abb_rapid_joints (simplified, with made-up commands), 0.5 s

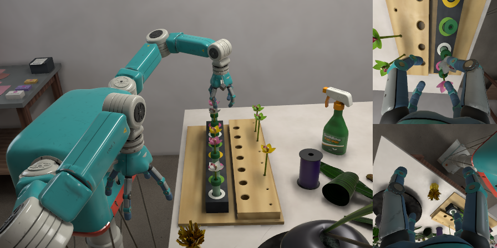R joints 95 81 -48 130 129 -105 -11, 269 -261 310, 0 0 -100, 0 100 0, 126, tips 0 -73 123, 72 0 123, 0 72 123, -72 0 123. L joints 81 100 -72 112 -75 92 -92, 370 458 203, 0 5 -100, -54 -84 -5, 64, tips 0 39 123, 39 0 123, 0 -39 123, -39 0 123. Torso joints 608. Base. Camera 562 -931 869, -21 85 -47, 98 20 -7
T_ROB_R: MoveAbsJ [94.6,80.9,-47.9,130.0,129.3,-105.2,-10.9], v10, fine, tool0;
T_ROB_R: g_MoveTo 126.1;
T_ROB_R: Set_thumb [0.0,-72.6,123.2];
T_ROB_R: Set_index [72.4,0.0,123.3];
T_ROB_R: Set_middle [0.0,72.4,123.3];
T_ROB_R: Set_ring [-72.4,0.0,123.3];
T_ROB_L: MoveAbsJ [81.1,99.9,-71.7,112.2,-75.3,91.8,-92.3], v10, fine, tool0;
T_ROB_L: g_MoveTo 64.5;
T_ROB_L: Set_thumb [0.0,39.1,123.4];
T_ROB_L: Set_index [39.0,0.0,123.1];
T_ROB_L: Set_middle [0.0,-38.7,123.3];
T_ROB_L: Set_ring [-38.7,0.0,123.1];
Set_torso [608.5];
Set_base [0.0,0.0,0.0];

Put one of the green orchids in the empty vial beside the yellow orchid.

T_ROB_R: MoveAbsJ [94.8,80.9,-47.9,129.8,129.4,-105.3,-10.9], v10, fine, tool0;
T_ROB_L: MoveAbsJ [83.0,79.4,-73.2,75.4,-80.9,98.1,-111.2], v300, fine, tool0;
T_ROB_L: g_MoveTo 64.8;
T_ROB_L: Set_thumb [0.0,39.2,123.4];
T_ROB_L: Set_index [39.1,0.0,123.4];
T_ROB_L: Set_middle [0.0,-39.5,123.2];
T_ROB_L: Set_ring [-39.4,0.0,123.4];
Set_torso [607.1];
